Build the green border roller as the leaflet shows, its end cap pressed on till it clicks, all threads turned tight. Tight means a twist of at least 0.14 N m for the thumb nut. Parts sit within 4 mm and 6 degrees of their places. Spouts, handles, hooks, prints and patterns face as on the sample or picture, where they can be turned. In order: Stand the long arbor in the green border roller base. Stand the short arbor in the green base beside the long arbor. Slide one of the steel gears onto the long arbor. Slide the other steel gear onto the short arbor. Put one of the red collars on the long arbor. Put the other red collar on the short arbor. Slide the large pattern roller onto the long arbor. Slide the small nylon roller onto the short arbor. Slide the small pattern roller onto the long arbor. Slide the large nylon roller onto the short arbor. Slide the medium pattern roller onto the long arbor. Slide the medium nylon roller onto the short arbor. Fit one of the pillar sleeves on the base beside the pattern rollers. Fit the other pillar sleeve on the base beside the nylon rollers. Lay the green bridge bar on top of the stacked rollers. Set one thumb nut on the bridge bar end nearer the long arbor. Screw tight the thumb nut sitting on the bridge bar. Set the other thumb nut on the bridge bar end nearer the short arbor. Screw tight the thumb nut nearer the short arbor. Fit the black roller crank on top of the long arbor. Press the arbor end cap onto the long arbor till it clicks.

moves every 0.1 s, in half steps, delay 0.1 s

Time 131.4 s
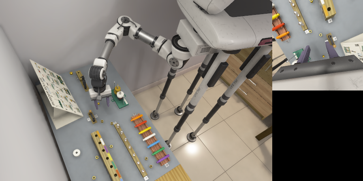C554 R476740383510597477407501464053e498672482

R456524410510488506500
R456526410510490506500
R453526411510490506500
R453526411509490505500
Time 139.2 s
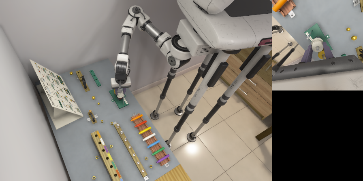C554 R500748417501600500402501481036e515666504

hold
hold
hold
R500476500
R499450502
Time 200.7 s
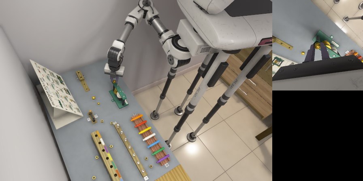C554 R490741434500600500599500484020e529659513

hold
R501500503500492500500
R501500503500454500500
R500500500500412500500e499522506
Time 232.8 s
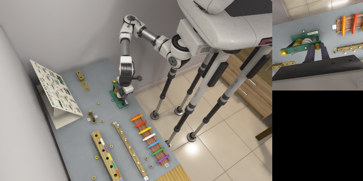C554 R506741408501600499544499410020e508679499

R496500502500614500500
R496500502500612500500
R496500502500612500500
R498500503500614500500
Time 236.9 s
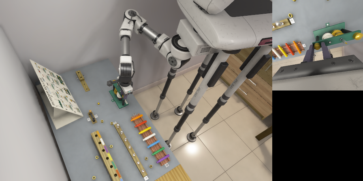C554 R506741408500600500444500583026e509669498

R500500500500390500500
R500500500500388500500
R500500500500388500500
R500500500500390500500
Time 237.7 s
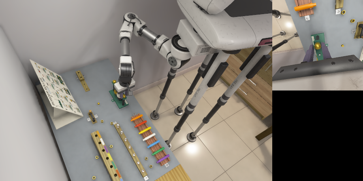C554 R506741408501600500424500436026e508675498

R500500500500388500500
R500500500500390500500
R500500500500390500500
R500500500500388500500
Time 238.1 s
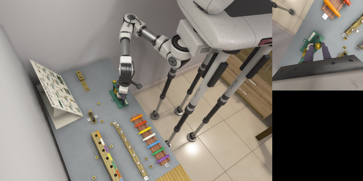C554 R506741408500600500496500400026e508677499

R500500500500388500500e499516502
R500500500500390500500
R500500500500390500500
R500500500500388500500
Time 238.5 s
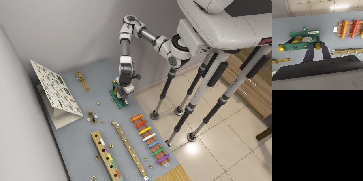C554 R506741408501600500572499430026e508679499

R500500500500396500500
R500500500500436500500
R500500500500476500500
hold
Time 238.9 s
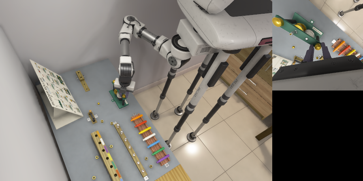C554 R506741408501600500599499484026e508680499

R500500500500500500474
hold
hold
hold
hold
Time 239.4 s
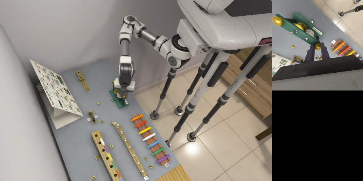C554 R506741408501600500599499484020e508680499

hold
R497500501499508502500
R497500501500548500500
R497500501502588501500e498500499
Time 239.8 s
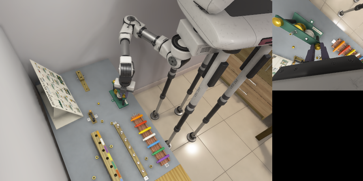C554 R506741408501600499597499477019e508680499

R497500501502608501500
R497500501500612500500
R497500501500612500500
R497500501500614500500
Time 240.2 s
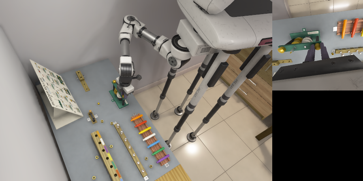C554 R506741408501600500553499415019e508679499

R496500502500614500500
R496500502500612500500
R496500502502612501500
R498500503502614501500
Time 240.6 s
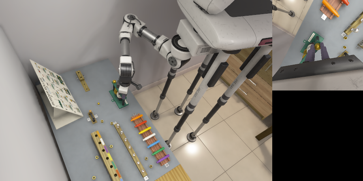C554 R506741408501600499463500407019e508676498

R498500503502614501500e501498503
R498500503500612500500
R497500505500612500500
R497500505503614499500
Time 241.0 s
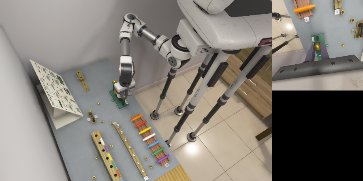C554 R506741407500600499406500466019e508675499

R499500506503614499500
R500500504503612499500
R500500504501612498500
R500500504501614498500
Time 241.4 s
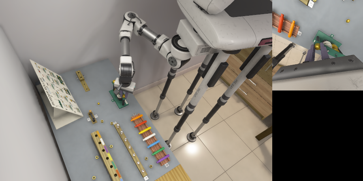C554 R506741408500600499407501537019e508673498

R500500504501614498500
R500500504501612498500
R500500504501612498500
R500500504501612498500e502494501
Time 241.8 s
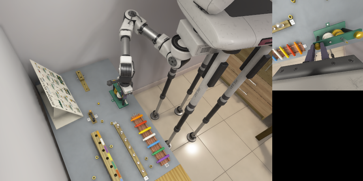C554 R506741408500600499476501597019e509669498

R501500503501612498500
R501500503501614498500
R501500503501614498500
R501500503501612498500
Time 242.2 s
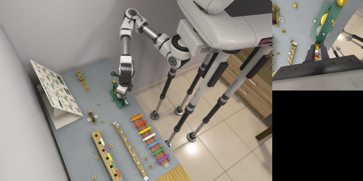C554 R506741408500600499547501588019e509668498

R501500503501612498500
R501500503501604498500
R499500502501566498500
R499500502501526498500
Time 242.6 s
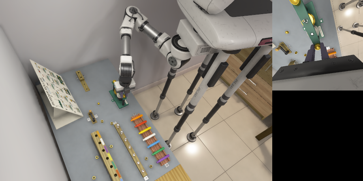C554 R506741408500600499595500531019e510664497

hold
hold
R499500502500500500510
R499500502500500500507
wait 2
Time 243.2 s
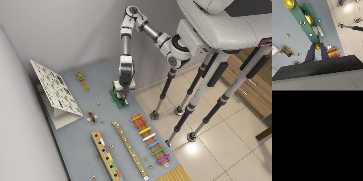C554 R506741408500600499596500526019e510663497

R500500500500492500500
R501500498500454500500e497514501
R501500498500412500500
R500500500500392500500
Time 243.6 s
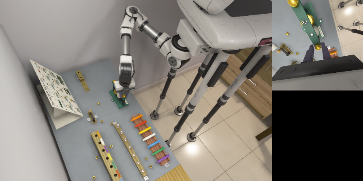C554 R506741408501600499588500548026e509665497

R500500500500390500500
R500500500500390500500
R500500500500388500500
R500500500499388502500e500516504
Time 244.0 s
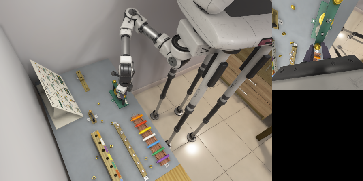C554 R506741408501600500533500594026e509667497

R500500500499388502500
R502502501500390500500
R500502500500390500500
R500500500500388500500e498520503
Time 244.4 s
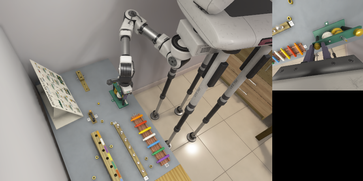C554 R506741408501600499452501588026e509670498

R500498500500388500500
R500500500499390502500
R500500500499390502500
R500500500500388500500
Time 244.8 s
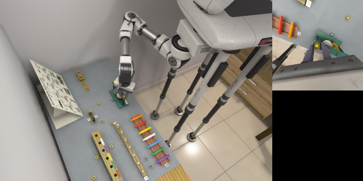C554 R506741408501600499403501523026e509673498

R500500500500388500500
R500500500500388500500
R500500500500390500500
R500500500500390500500e499514502
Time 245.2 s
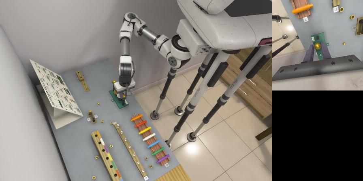C554 R506741408501600500418500443026e508675499

R500500500500388500500
R500500500500388500500
R500500500500388500500
R500500500499390502500
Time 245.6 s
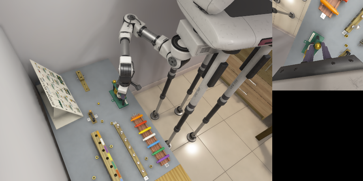C554 R506741408501600500498500400026e508677499

R500500500499390502500
R500500500500388500500
R500500500500388500500e498514499
R500500500500390500500
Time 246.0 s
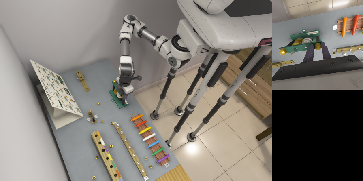C554 R506741408501600500573499431026e508679499

R500500500500396500500
R500502500502434501500
R500500500
hold
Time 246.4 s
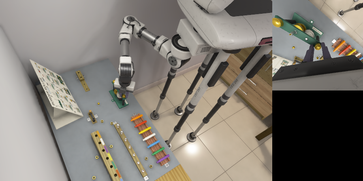C554 R506741408501600500599499484026e508680499

R500500500500500500474
hold
R500500500
hold
hold
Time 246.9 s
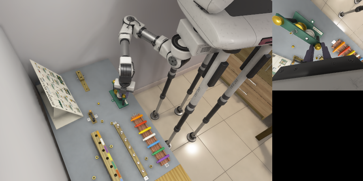C554 R506741408501600500599499485021e508680499

hold
R499500502500508500500
R499500502500546500500
R499500502500588500500
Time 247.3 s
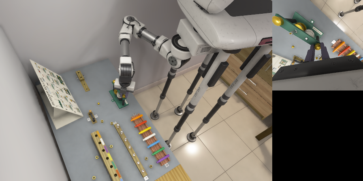C554 R506741408501600500598499483020e508680499

R499500502500608500500
R497500501500612500500
R497500501500614500500e502496501
R497500501500614500500
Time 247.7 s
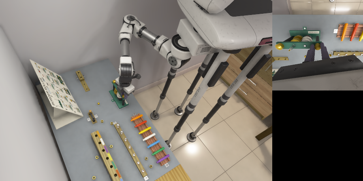C554 R506741408501600500562499422020e508678499

R496500502500612500500
R496500502500612500500e502496501
R496500502500614500500
R498500503500614500500
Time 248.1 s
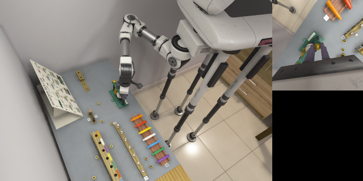C554 R506741408501600500483500401020e508677498

R498500503500614500500
R498500503500614500500
R497500505502612501500
R497500505503612499500e501494503
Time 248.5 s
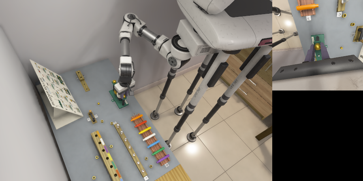C554 R506741408501600499415500447020e508675498

R499500506503614499500
R500500504503614499500
R500500504501612498500
R500500504501612498500
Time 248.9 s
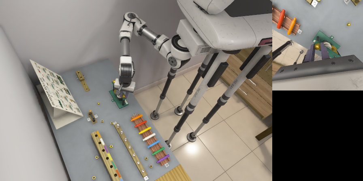C554 R506742407500600499404501528020e508673498

R500500504501612498500
R500500504501614498500
R500500504501614498500e501492498
R501500503501612498500
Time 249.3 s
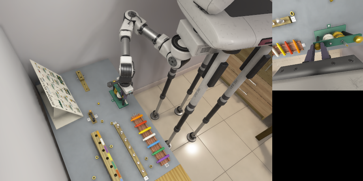C554 R506742408500600499456501590020e509670498

R501500503501612498500
R501500503501612498500
R501500503501614498500
R501500503499614497500
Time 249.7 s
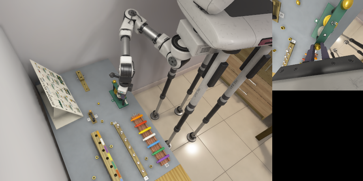C554 R506742408500600500537500593020e509668497

R501500503500612500500e503490499
R501500503500604500500
R500500500500566500500
hold
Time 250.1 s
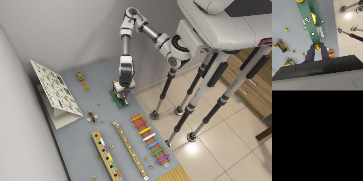C554 R506742408500600499593500537020e509665497

R499500502500506500500
hold
hold
R500500500500500500510
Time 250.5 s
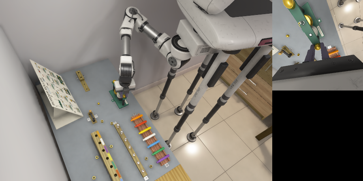C554 R506742408500600499597500526020e509665497

R500500500500500500506
hold
hold
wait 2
R500500500500492500500
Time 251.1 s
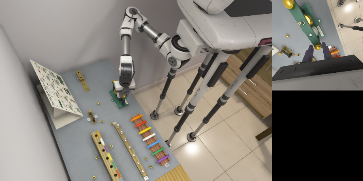C554 R506742408500600499597500526030e509665497

R500500500500456500500
R500500500500416500500
R500500500500398500500
R500500500500396500500
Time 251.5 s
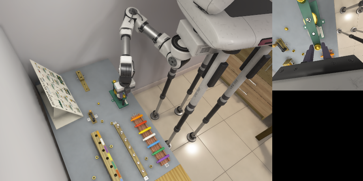C554 R506742408500600499583500555026e509666497

R500500500500396500500
R500500500500394500500e498516503
R500500500500394500500
R500500500499396502500
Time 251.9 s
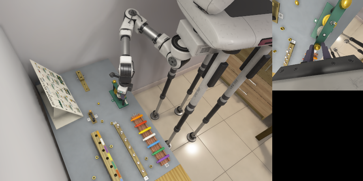C554 R506742408501600500519500598026e509668498

R500500500499396502500
R500500500500394500500
R500500500502394501500e496518502
R500500500500394500500
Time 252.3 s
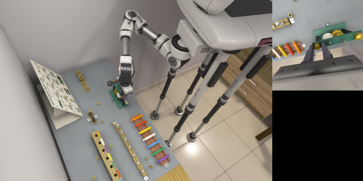C554 R506742408501600500436501577026e509672498

R500500500500396500500
R500500500500396500500
R500500500500394500500
R500500500500394500500
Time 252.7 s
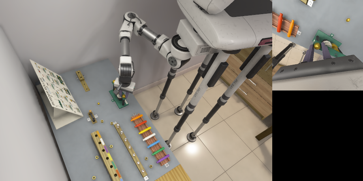C554 R506742408501600500402501518026e508674498

R500500500500396500500
R500500500500402500500
R500500500500438500500
hold
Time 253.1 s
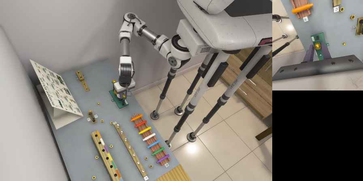C554 R506742408501600500420501439026e508675498

hold
R500500500500500500474
hold
hold
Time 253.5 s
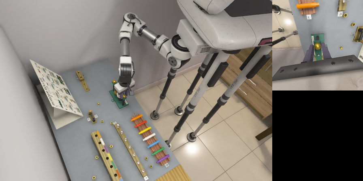C554 R506742408501600500423501437026e508675498

hold
R502500501500508500500
R502500501500542500500
R502500501500580500500e501502503
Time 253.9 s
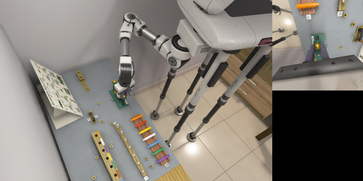C554 R506742408501600500419500441019e508675498

R500500500500598500500
R500500500500600500500
R500500500500600500500
R500500500500600500500
